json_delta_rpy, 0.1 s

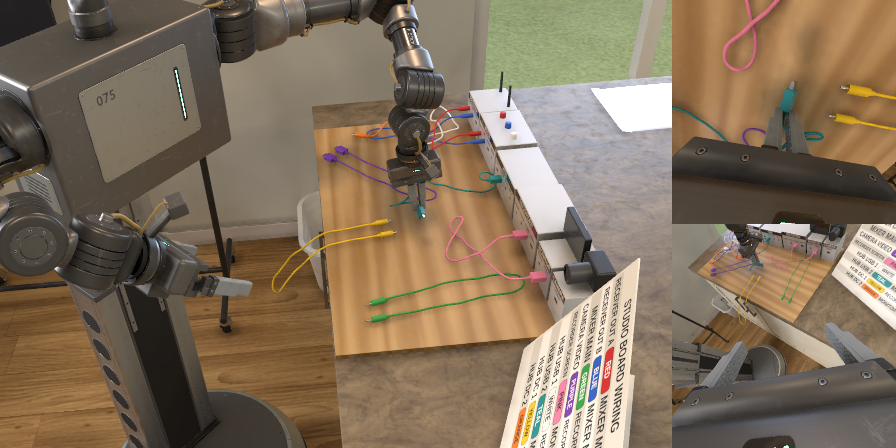R 432 -143 358, 5 75 -66, 100 -6 0, 110. L 349 496 49, 8 7 -99, -65 -75 -10, 7. Base. Camera 1078 -602 1028, -52 59 -62, 77 63 -6

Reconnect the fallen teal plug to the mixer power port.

{"left": {"position": {"x": -0.9, "y": 2.0, "z": 0.1}, "rotation": {"roll": -3.4, "pitch": 4.6, "yaw": -7.4}, "grip": 0.05}}
